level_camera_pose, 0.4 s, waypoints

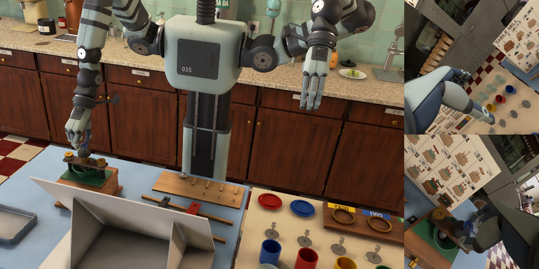R -320 579 884, 1 100 0, -26 1 -96, 10, tips 15 22 90, 14 54 92, 6 37 57, -8 34 51. L 261 331 762, 0 100 0, 25 0 97, 81, tips 13 10 103, 18 -89 104, 3 -89 105, -11 -90 102. Base. Camera 776, 3 51 86, 100 -6 0
R420645471501600500474501404010t500500500i500500500m500500500r500500500 L565583440500600500525500597081t500500500i500500500m500500500r500500500 B500500500

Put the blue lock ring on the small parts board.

R434642473501600501487501401007t500501499i500497499
